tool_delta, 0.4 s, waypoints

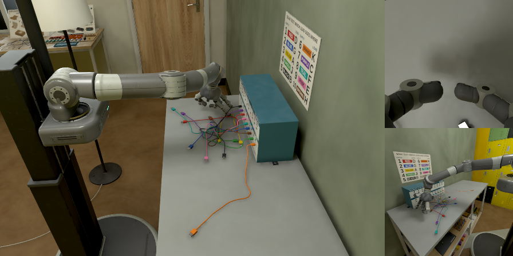R 42 853 1499, -12 90 42, 95 22 -20, 13, tips 0 -19 158, 30 125 157, 0 17 160, -30 125 157. Base. Camera 893, -3 55 83, 100 5 0

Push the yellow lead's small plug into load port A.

R530483517500500499499t500500500i500500500m500500500r500500500 B500500500
